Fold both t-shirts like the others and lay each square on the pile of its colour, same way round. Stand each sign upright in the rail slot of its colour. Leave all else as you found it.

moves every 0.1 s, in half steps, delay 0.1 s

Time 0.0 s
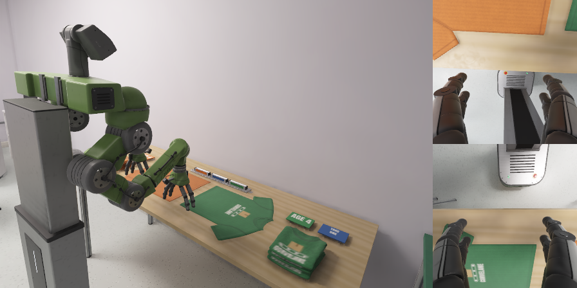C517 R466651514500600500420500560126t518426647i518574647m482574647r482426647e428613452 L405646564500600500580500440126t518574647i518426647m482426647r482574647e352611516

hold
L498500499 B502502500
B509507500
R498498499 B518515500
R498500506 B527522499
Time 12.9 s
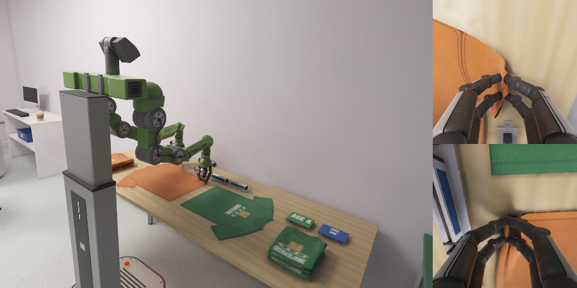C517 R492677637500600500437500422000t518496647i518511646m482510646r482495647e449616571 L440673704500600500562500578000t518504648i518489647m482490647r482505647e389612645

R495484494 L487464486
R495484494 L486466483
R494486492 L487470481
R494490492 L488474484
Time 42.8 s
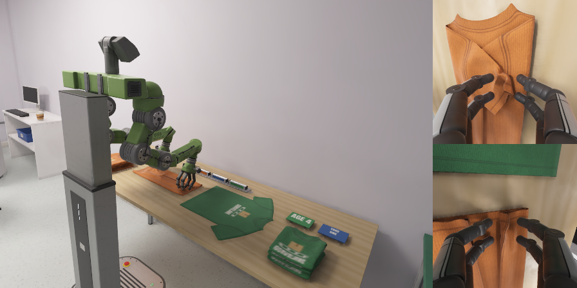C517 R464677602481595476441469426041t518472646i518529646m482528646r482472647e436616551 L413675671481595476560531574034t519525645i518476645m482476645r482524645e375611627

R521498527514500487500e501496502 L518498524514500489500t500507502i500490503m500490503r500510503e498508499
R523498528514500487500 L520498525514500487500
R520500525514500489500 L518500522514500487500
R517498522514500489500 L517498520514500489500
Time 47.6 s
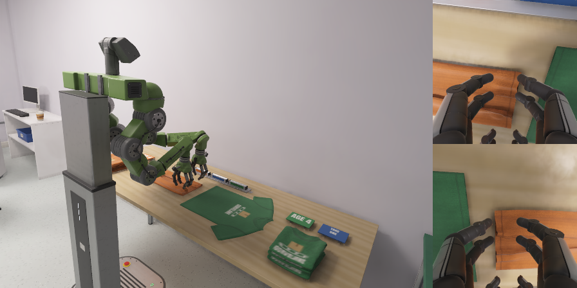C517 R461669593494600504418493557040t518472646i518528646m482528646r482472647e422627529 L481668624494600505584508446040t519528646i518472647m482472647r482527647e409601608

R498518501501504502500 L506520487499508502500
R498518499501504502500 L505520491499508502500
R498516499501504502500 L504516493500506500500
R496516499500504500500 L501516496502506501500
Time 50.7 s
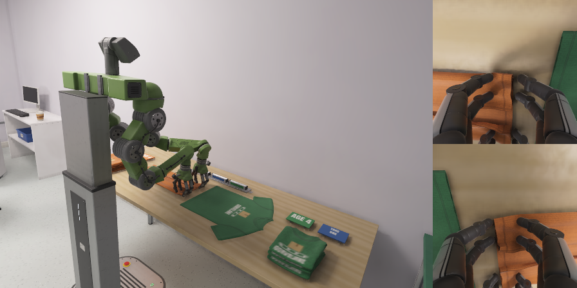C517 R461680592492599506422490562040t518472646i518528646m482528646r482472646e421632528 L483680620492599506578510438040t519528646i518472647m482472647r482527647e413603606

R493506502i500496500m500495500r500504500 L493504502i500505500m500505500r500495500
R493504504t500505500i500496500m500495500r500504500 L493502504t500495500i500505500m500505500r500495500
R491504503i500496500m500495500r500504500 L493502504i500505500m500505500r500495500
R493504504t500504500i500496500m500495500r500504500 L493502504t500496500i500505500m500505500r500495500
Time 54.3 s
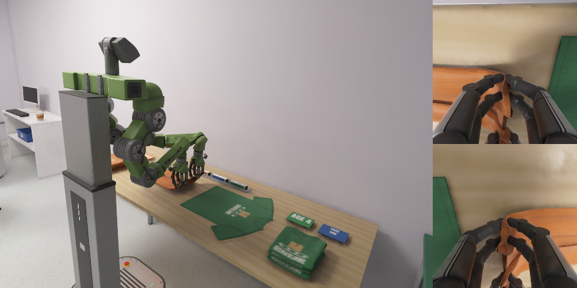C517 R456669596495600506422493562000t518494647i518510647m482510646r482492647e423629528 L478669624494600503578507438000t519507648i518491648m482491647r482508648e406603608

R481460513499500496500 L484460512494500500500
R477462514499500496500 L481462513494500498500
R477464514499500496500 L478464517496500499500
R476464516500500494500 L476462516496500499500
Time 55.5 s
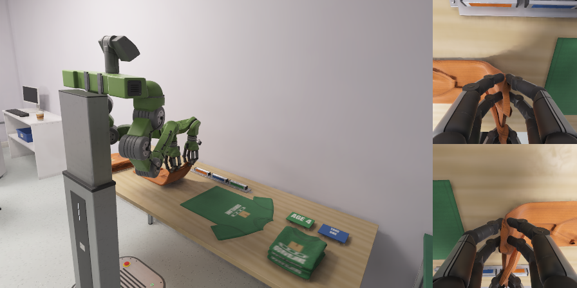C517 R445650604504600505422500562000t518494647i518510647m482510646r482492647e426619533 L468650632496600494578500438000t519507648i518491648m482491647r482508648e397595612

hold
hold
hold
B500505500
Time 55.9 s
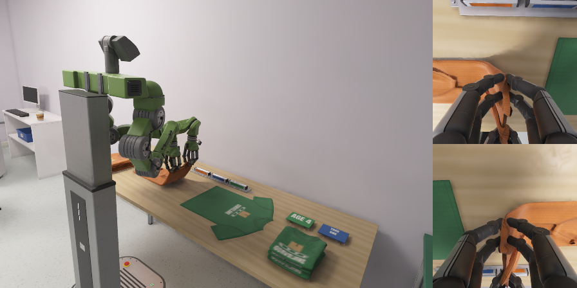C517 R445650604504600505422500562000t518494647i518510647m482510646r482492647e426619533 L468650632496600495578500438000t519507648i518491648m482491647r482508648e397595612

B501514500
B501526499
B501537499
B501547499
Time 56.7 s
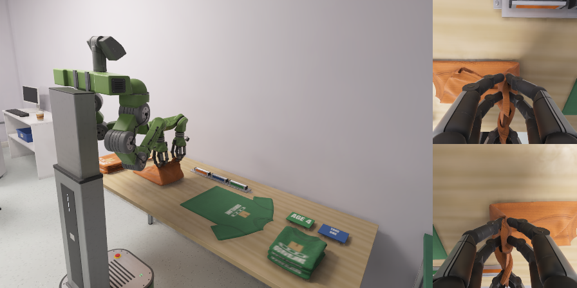C517 R421650624504600505422500563000t518494647i518510647m482510646r482492647e405619550 L444650652496600495578500437000t519507648i518491648m482491647r482508648e376595630

B502563498
B502560499
B502554499
B502547499
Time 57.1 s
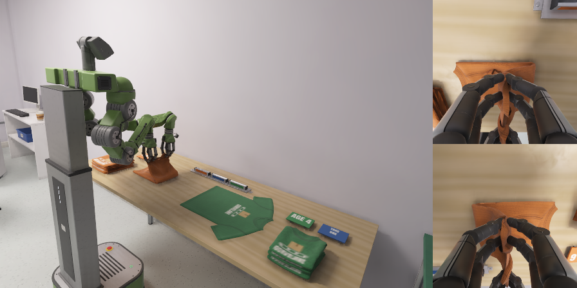C517 R401650640504600505422500563000t518494647i518510647m482510646r482492647e384619567 L423650668496600494578500437000t519507648i518491648m482491647r482508648e355595647

B501537499
B501526500
B500514500
hold
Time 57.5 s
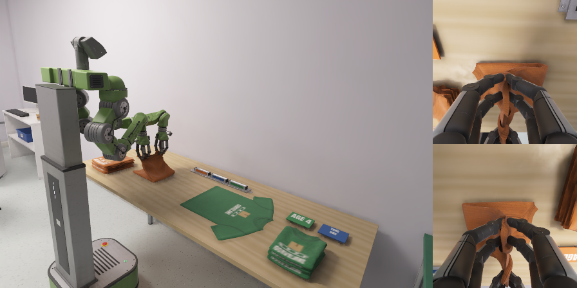C517 R390650650504600505422500563000t518494647i518510647m482510646r482492647e371619577 L412650678496600494578499437000t519507648i518491648m482491647r482508648e343595657

hold
hold
hold
hold
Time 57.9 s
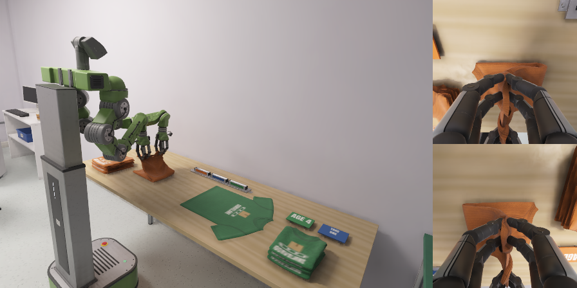C517 R391650649504600505423500563000t518494647i518510647m482510646r482492647e370619578 L413650677496600495578500437000t519507648i518491648m482491647r482508648e342595658

hold
hold
hold
hold
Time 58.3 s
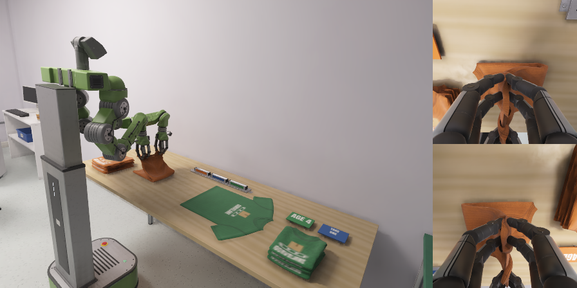C517 R390650650504600505423500563000t518494647i518510647m482510646r482492647e370619578 L412650677496600494578500437000t519507648i518491648m482491647r482508648e342595658

hold
Le502510501
hold
hold
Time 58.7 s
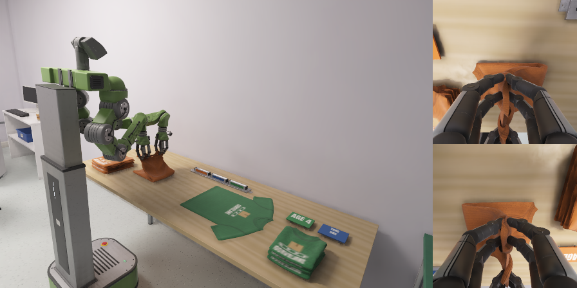C517 R390650649504600505423500563000t518494647i518510647m482510646r482492647e370619578 L413650677496600495578500437000t519507648i518491648m482491647r482508648e342596658

hold
hold
R493504502499500498500 L493504502498500499500
R486510506499500496500 L486510506497500497500
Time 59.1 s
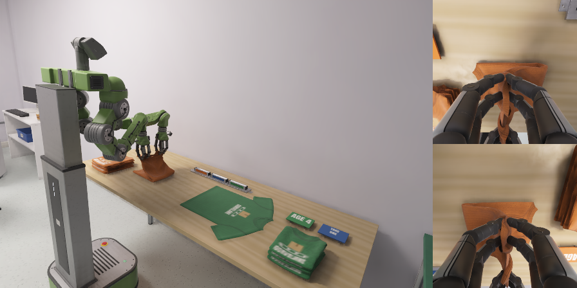C517 R390650649504600505423500563000t518494647i518510647m482510646r482492647e370619578 L413650677496600494578500437000t519507648i518491648m482491647r482508648e342597658

R483514509500500494500e502506501 L480514511495498496500
R480516513500500492500 L480516513493498496500
R478520512498498491500 L480520513491498495500
R478524512498498491500e503506503 L478524512491498495500
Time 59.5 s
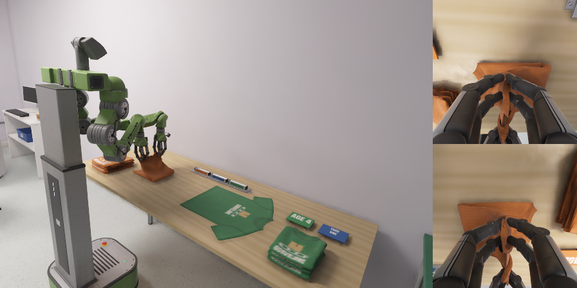C517 R387654652509599504423504563000t518494647i518510647m482510646r482492647e371621579 L409654679498599490578495438000t519507648i518491648m482491647r482508648e339599659

R480524513499500489500 L480524513491498495500
R478526510499500489500 L480526513491498495500
R478528510497500489500 L478530512491498495500
R480528511497500489500 L480530511492498493500
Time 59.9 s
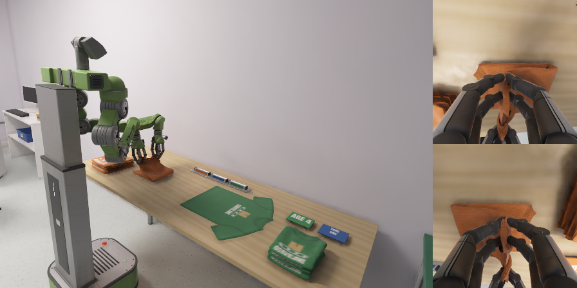C517 R383659654516599503423511563000t518494647i518510646m482510646r482492647e371623580 L405659682502599483579488440000t519507648i518491648m482491647r482508648e334603661

R482530511495500488500 L480530511490498491500
R483532509495502488500 L483530509490498491500
R485530508495502488500 L485530508490498491500
R486528506495502490500 L486530506492498491500
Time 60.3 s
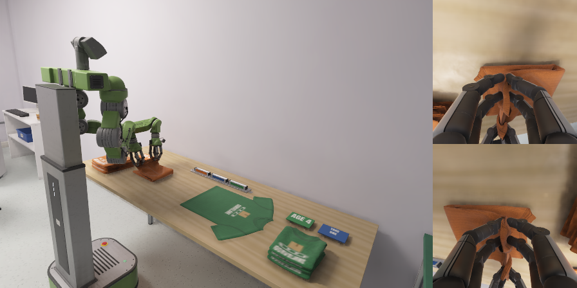C517 R380666657525597499425520563000t518493647i518510646m482510646r482492647e371625583 L402666684508597476579479442000t519507648i518492648m482491647r482508648e330608662

R488528507495502490500 L488526507493498489500
R490526505497500491500 L488526505492498491500
R491524503496500493500 L493522504494498492500
R490522499495500494500 L499514504496498493500
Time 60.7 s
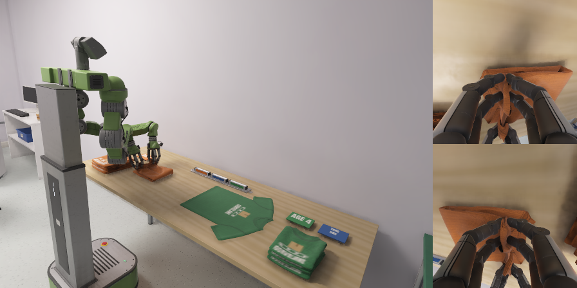C517 R378671658532595496427527563000t518493647i518510646m482509646r482492647e371627587 L399673686514595471578472445000t519507648i518492648m482492647r482508648e325613663

R501498498500500500500 L501496498500500500500
L499500498
hold
R498500499
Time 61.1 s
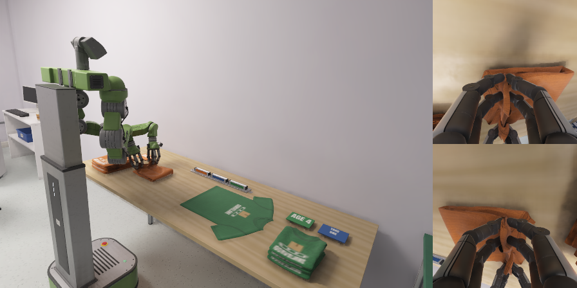C517 R378671658532595495427527563000t518493647i518510646m482509646r482492647e371627587 L399673686514595471579472445000t519507648i518492648m482492647r482508648e325613663

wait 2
R499498498503500505500 L501498498502500501500
R499500498506498508500
R499502498507498512500 L501498498503502503500
R499504498508496515500 L499500498505502504500
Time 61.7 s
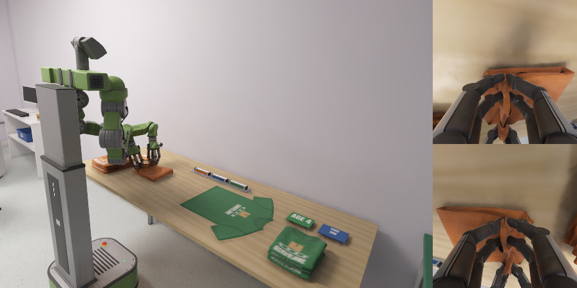C517 R378671658529596497426524563000t518493647i518510646m482509646r482492647e371628586 L399673686513595471579472445000t519507648i518492648m482492647r482508648e325613663

R499504498508496515500 L498502499505502504500
R499506498508498515500 L498502499505502504500
R499506498508498515500 L501502498507502506500
R499508498506498514500 L501504498507500506500
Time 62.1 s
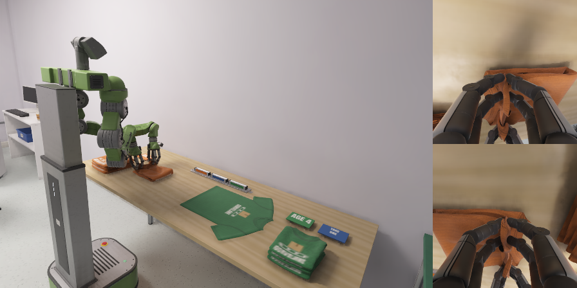C517 R378673658518598503423512563000t518494647i518510646m482510646r482492647e371630582 L399673686510596474578477443000t519507648i518492648m482492647r482508648e326613662

R497508497505498512500 L500504500505500504500
R496508499503500509500 L500502500505502504500
R496504499502500507500
hold
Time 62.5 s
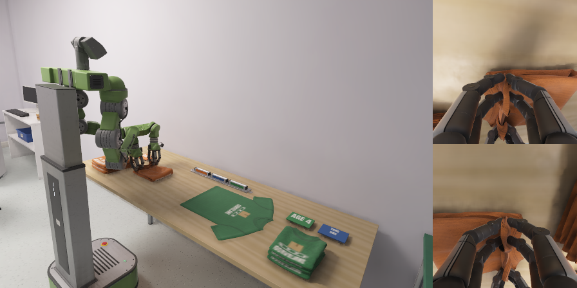C517 R377674658509599507422502562000t518494647i518510646m482510646r482492647e371632579 L399674686506597478579482441000t519507648i518492648m482492647r482508648e328612662

hold
hold
hold
hold
R501500498
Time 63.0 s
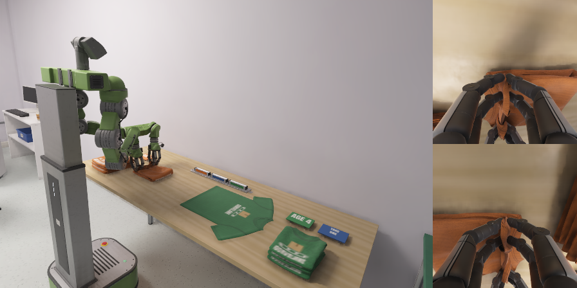C517 R377675658507599508422501562000t518494647i518510646m482510646r482492647e371632579 L399674686506598479579483441000t519507648i518492648m482492647r482508648e328612662

hold
hold
hold
Rt500526484i500464477m500465478r500535476 L496500499t500473483i500540474m500537476r500460473
R496498501501500502500t500515490i500476486m500476486r500523485 L496500501502500499500t500484489i500527483m500525485r500473482
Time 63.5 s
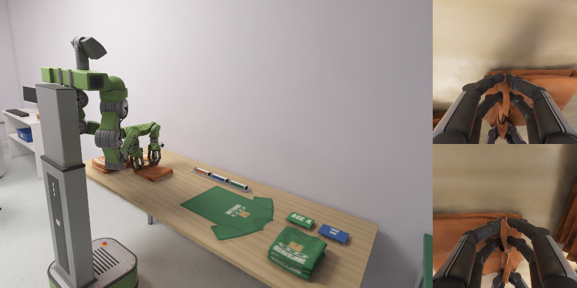C517 R377675658508599508422501562000t518494647i518510646m482510646r482492647e371632579 L399674686506598479579483441000t519507648i518492648m482492647r482508648e328612662

R493498502t500493498i500500497m500501497r500498496 L495498503504500499500t500506497i500500496m500499497r500500495
R493498502501500504500t500478500i500518500m500519500r500480499 L493496502504500499500t500521499i500480499m500480500r500519498
R493498504t500476501i500523501m500523501r500477500 L493496502t500523500i500475500m500477500r500523499
R493498504501498504500t500481501i500521502m500522502r500477501 L491498503502500499500t500519501i500477501m500478501r500522501
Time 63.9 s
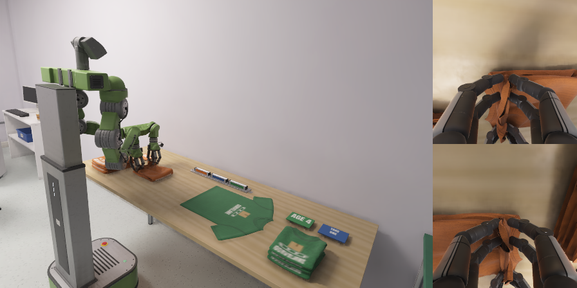C517 R376675659505600508422499562020t518480646i518517645m482518645r482483645e371632579 L398674687506598481579483440019t519520646i518484646m482483646r482516646e327612661

R490498505503498505500t500493500i500510501m500509501r500490501 L490498505504500499500t500507500i500490500m500490500r500510500
R489498507503500505500t500499500i500502500m500502500r500498500 L488498507t500501500m500498500r500502500
R485498510503500505500t500501500i500498500m500498500 L485498510504500501500t500499500
R482498511502500507500t500505499i500492499m500493499r500507499 L480498513504500501500
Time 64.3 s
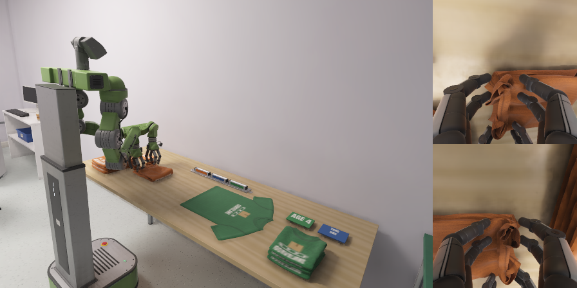C517 R374674660502600509421496562047t518468647i518531647m482532647r482468646e371633580 L396674688507598483578484440047t519531646i518469646m482468646r482531646e325613660

R482498511504500507500t500509498i500487497m500487498r500512498 L481496513504500501500
R482496511505500506500t501500500i500502500m500501500r500500501 L482496511504500501500
R485494508505498506500t500497501r500496501 L485496508
R491494503504498507500m500507501 L490496505504500501500
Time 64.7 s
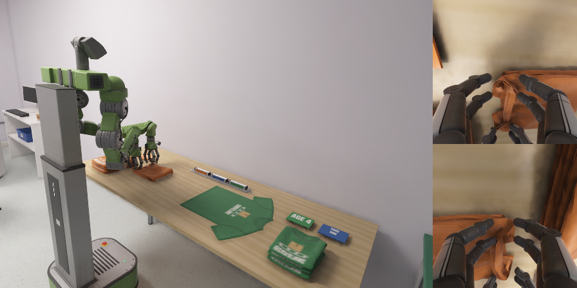C517 R370674663497599512422491561036t519473646i518525646m482526646r482474646e371633582 L392674691506599486579487440046t519531646i518469646m482469646r482531646e323613660

R496490501 L495490503
R498484499501500502500 L498482499
R499474498501500502500 L498474499501500502500
R499468498503500503500 L498466499503500503500
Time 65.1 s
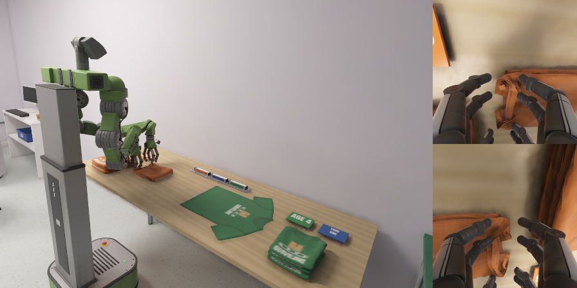C517 R370671664494599513421487560044t518470647i518530647m482530646r482470647e371633582 L391671692506599488579488440046t519531646i518469646m482469646r482531646e322612660

R501460498 L500458500503502503500
R499460498501500502500 L501460498
R498472499 L499474498501500502500
R498490499 L498488499
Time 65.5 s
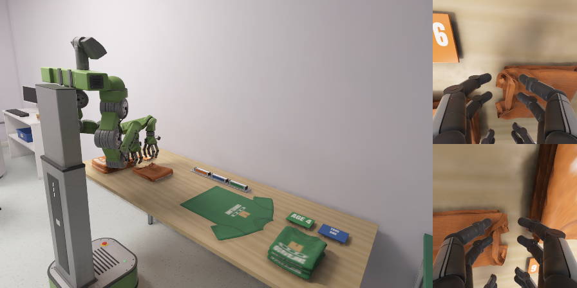C517 R370663663492598515422484560044t518470647i518530647m482530646r482470647e371631582 L392663692504599489578490439046t519531646i518469646m482469646r482531646e323609660

hold
hold
R509498490 L509498490
R520496481498500499500 L520496481501500502500
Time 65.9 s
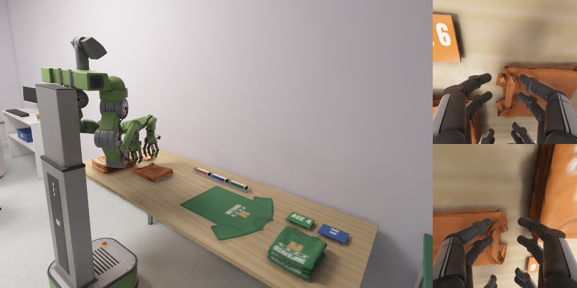C517 R370663663492599515422484560044t518470647i518530647m482530646r482470647e371631583 L392663692503599490579491439046t519531646i518469646m482469646r482531646e323608660

R528496475 L528496475503500503500
R531496474496500499500 L533496474505500504500
R534496470 L536496471505500504500
R537496467496500499500 L537496467505500504500
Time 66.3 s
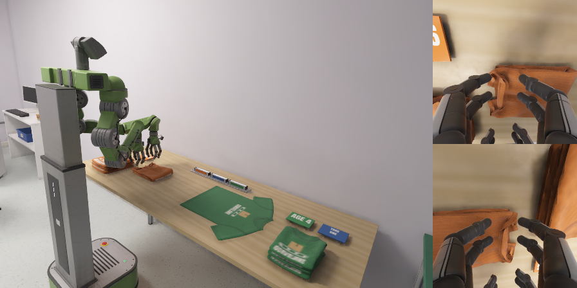C517 R376662658492599513422485560044t518470647i518530647m482530646r482470647e371629580 L398662687500600492579495439046t519531646i518469646m482469646r482531646e327607659

R539498466496500499500 L539496466506500502500
R542498464494500498500 L542496464506500502500
R544498463494500498500 L544498463505500504500
R544498463494500498500 L544498463505500504500
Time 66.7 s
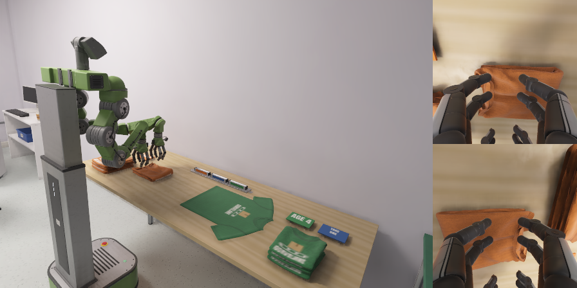C517 R385662651492599510422487561044t518470647i518530647m482530646r482470647e370627576 L407662680498600496579499439046t519531646i518469646m482469646r482531646e335606658

R547500462 L545500461506500502500
R547502460496500499500 L547500460506500502500
R550506458 L550504457506500502500
R552510457497500497500 L552508453
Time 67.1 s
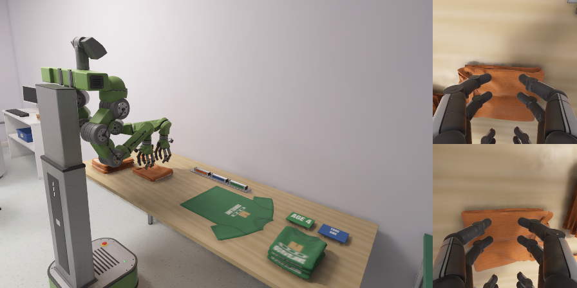C517 R396662643492599508422489561044t518470647i518530647m482530646r482470647e367625573 L417662672494600500579505439046t519531646i518469646m482469646r482531646e344603655

R552514457 L550512452504500499500
R547516460496500499500 L547516455504500499500
R539518466e493494504 L540516464504500499500
R530518476e494494505 L529518473504500499500
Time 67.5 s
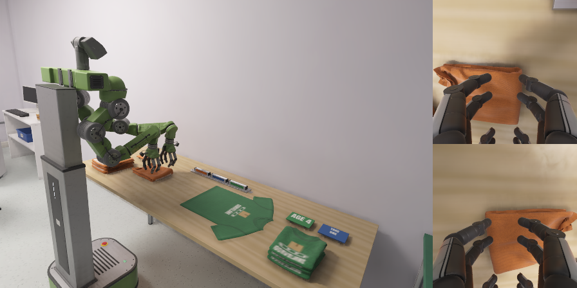C517 R407665634492600506421490561044t518470647i518530647m482530646r482470647e364624573 L428665663493600504579508439046t519531646i518469646m482469646r482531646e355600651

R519518485e497502503 L518516482e512498493
R509516490 L509516490e512494495
R504514493e498504499 L504514495e509498498
R501514496 L501514496
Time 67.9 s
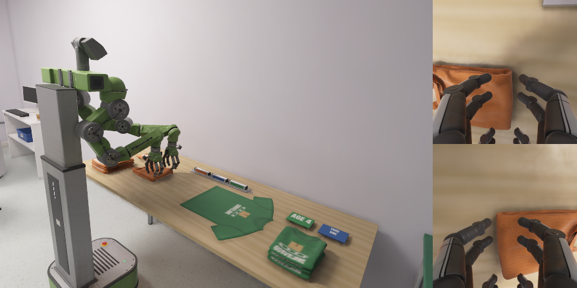C517 R411669631492600506421490561044t518470647i518530647m482530646r482470647e363624573 L432669659493600505579509439046t519531646i518469646m482469646r482531646e360598649

R501514498 L501514498
R501512498 L501512498
hold
hold
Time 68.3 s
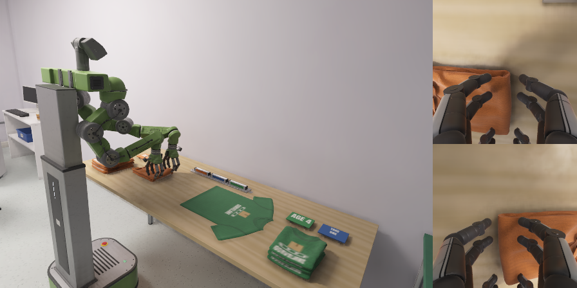C517 R412672630493600506421491561044t518470647i518530647m482530646r482470647e363625573 L433672659493600505579509439046t519531646i518469646m482469646r482531646e361599649

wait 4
R498498501
hold
hold
hold
R496504501 L496504499
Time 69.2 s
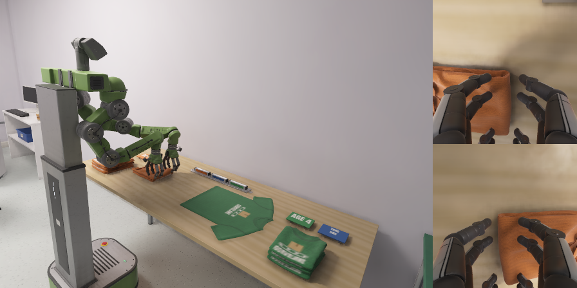C517 R412672631493600506421491561044t518470647i518530647m482530646r482470647e363625573 L433672659493600505579508439046t519531646i518469646m482469646r482531646e361599649

R496510501 L496510501
R498514501 L496516501
R498518499 L496516501
R496518501 L496516499
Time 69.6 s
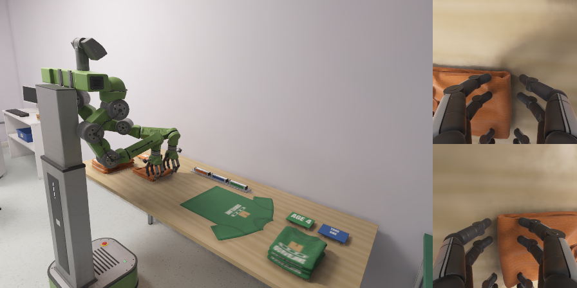C517 R411675631493600506421491561044t518470647i518530647m482530646r482470647e363626573 L432675659493600505579509439046t519531646i518469646m482469646r482531646e361600649

R496518501 L494518498
R498516501 L494516498
R498512501 L496512499
R496506501 L496506499i500501500
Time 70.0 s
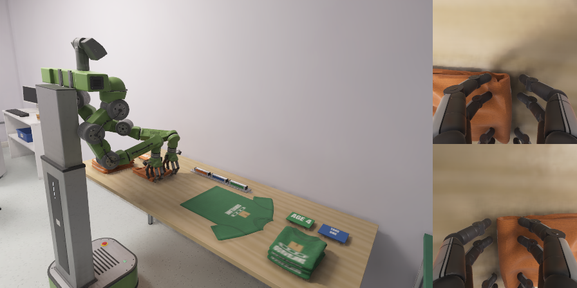C517 R411679631493600506421491561044t518470647i518530646m482530646r482470647e363628573 L432678659493600505579508439046t519531646i518469646m482469646r482531646e360602649

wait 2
Rm500501501
R498502499t500503500i500498500m500498501r500503500 L498500501t500498500i500502500m500502500r500498500
R496504499t500505500i500495500m500496500r500505500 L496504501t500495500i500504500m500504500r500495500
R496508501t500505500m500495500r500505500 L495508503i500504500m500504500
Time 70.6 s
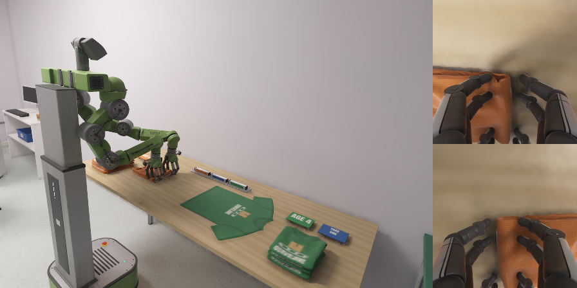C517 R411679631493600506421490561042t518471647i518530646m482529647r482471647e362628573 L432679659493600505579509439044t519530646i518470646m482470646r482530646e360602649

R493508502t500505500i500495500m500495500r500505500 L493506502t500495500i500504500m500504500r500496500
Rt500505500i500496500r500505500 L493504502t500496500i500504500m500504500r500496500
R496506501t500505500i500496500m500496500r500505500 L495504503t500496500i500504500r500496500
R493506502t500506500i500496501m500496501r500505500 L495504503t500496500i500504500m500503501r500496500
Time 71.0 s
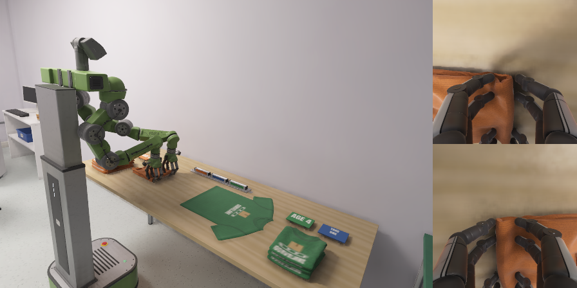C517 R410679632493600507421490561030t518478647i518524646m482525646r482477647e362628573 L431679659493600505579509439033t519524646i518475646m482474646r482525646e360603649

R493506502t500506500i500496501r500505500 L493504502t500496500i500504500m500503501r500496500
R494506500t500506500i500496500m500496501r500505500 L493504502t500496500i500504500m500503501r500496500
R494506500t500506500i500495500m500496501r500505500 L493504504t500496500i500504500m500504500r500496500
R493506502t500506500i500495500m500496501r500505500 Lt500496500i500504500r500496500
